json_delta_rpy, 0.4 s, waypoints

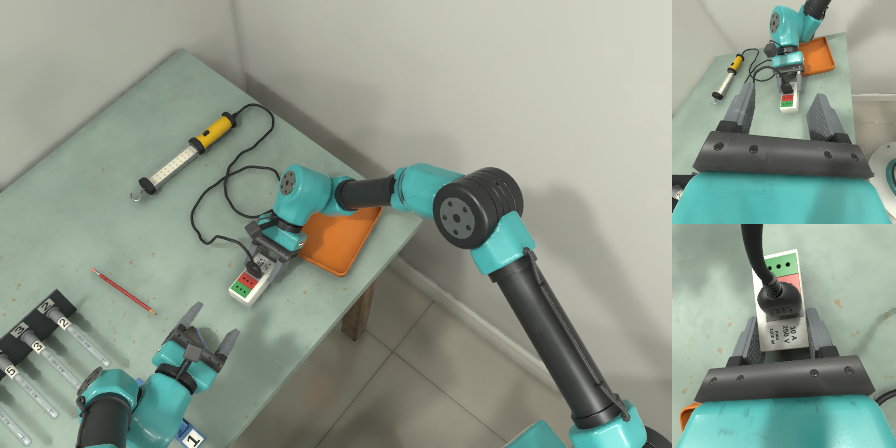R 704 27 23, -27 72 -64, 94 35 0, 50. L 591 183 203, 49 -84 -21, -81 -36 -45, 65. Camera 210 231 1240, 36 -28 -89, -58 -82 3

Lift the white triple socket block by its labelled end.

{"right": {"position": {"x": 0.0, "y": 0.0, "z": 9.0}, "rotation": {"roll": 0.0, "pitch": 0.0, "yaw": -0.1}, "grip": 0.42}, "left": {"grip": 0.66}}
